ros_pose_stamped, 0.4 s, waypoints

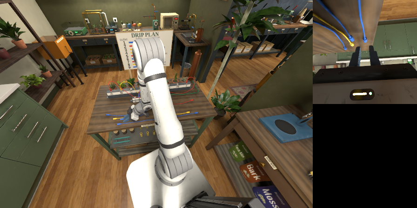R 475 135 59, 23 73 -64, -96 29 -1, 20. Base. Head -26 49. Camera -7 114 719, 59 -29 -75, -45 -90 0
pose: {position: {x: 0.4752, y: 0.1349, z: 0.0588}, orientation: {x: -0.541, y: 0.728, z: 0.250, w: 0.341}}
gripper: {position: 0.0202}
base: {forward: 0.0000, left: 0.0000, turn_left: 0.000}
head: {pan: -0.461, tilt: 0.855}

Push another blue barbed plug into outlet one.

pose: {position: {x: 0.4874, y: 0.1829, z: 0.0321}, orientation: {x: -0.546, y: 0.724, z: 0.252, w: 0.338}}
base: {forward: 0.0002, left: 0.0000, turn_left: 0.000}
